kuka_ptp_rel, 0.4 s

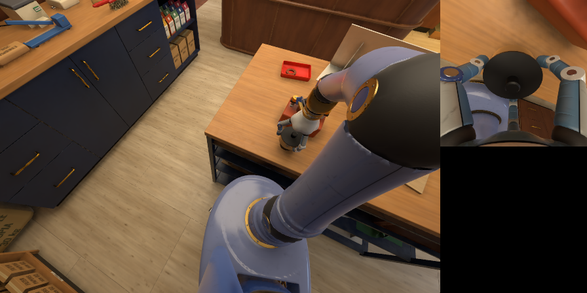R joints -22 5 -38 128 4 49 91, 373 -80 77, 0 0 -100, -34 -94 0, 85, tips 0 -53 147, 44 24 147, -42 23 147. Torso joints 463. Base. Head 8 62. Camera 4 160 628, 47 6 -88, 14 -99 0

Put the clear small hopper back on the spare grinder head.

PTP_REL {A1 -0.40, A2 -2.07, A3 0.14, A4 -1.26, A5 -1.83, A6 2.82, A7 1.02}
GRIP(68.8)
SET_thumb({thumb_x 0.0, thumb_y 4.0, thumb_z 0.0})
SET_index({index_x -4.8, index_y -2.6, index_z -0.9})
SET_middle({middle_x 4.2, middle_y -2.1, middle_z -1.0})
